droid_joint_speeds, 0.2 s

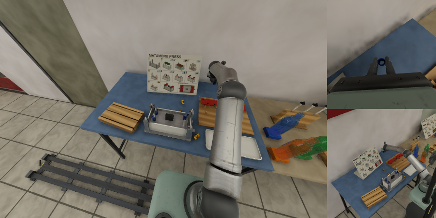R joints 5 58 8 50 -38 44 52, 850 -92 907, 51 -33 -79, -55 -83 0, 21. Torso joints 441. Base. Head 12 50. Camera 9 166 1448, 63 14 -76, 22 -98 0

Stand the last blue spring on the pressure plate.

[-0.18, -0.43, -0.17, 0.22, 0.05, 0.39, 0.38, 1.00, 0.000, 0.000, 0.000, 0.00, 0.00, 0.00]
